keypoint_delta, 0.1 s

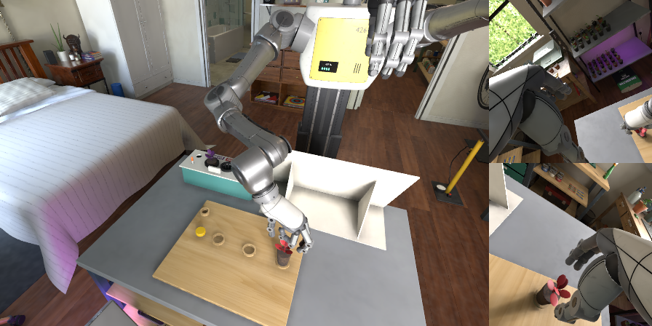R 115 557 410, 0 100 0, 85 0 -53, 65, tips 12 10 134, 26 91 136, 7 92 135, -11 43 71. L 217 107 444, 0 100 0, 21 0 98, 104, tips 9 10 133, 25 -112 135, 6 -113 135, -11 -113 131. Base. Camera 681, 0 60 80, 100 0 0

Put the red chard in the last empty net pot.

R500515501496500502504501498t500500500i500500500m500499500r500500500 L500500499 B500500500
